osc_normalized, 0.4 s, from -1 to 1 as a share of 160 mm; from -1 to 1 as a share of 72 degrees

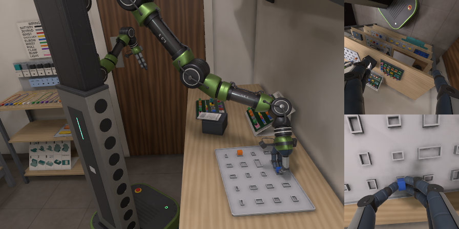R 194 -772 32, 4 4 -100, 77 64 6, 11, tips 0 -14 145, 12 14 146, -12 14 147. L 441 189 270, 0 -48 -88, 68 64 -35, 126, tips 0 75 145, 12 -74 147, -12 -74 147. Base. Camera -616 -990 679, 66 61 -44, 64 -76 -10

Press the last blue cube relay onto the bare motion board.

[0.009, 0.020, 0.186, -0.004, -0.003, -0.014, 1.00, 0.000, 0.000, 0.000, 0.000, 0.000, 0.000, 0.000, 0.000, 0.000, 0.000, 0.000, 0.000, 0.000, 0.000, 0.000, -1.00, 0.000, 0.000, 0.000, 0.000, 0.000, 0.000, 0.000, 0.000, 0.000, 0.000, 0.000, 0.000]
